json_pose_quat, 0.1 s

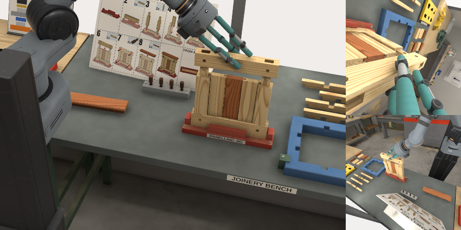R 427 -473 1088, 0 -77 -63, 87 -31 38, 37. Base. Camera -828 -593 1914, 74 18 -64, 26 -97 3
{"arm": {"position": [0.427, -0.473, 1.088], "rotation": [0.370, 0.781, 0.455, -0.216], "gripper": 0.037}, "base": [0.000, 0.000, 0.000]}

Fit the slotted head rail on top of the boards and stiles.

{"arm": {"position": [0.426, -0.472, 1.082], "gripper": 0.032}}
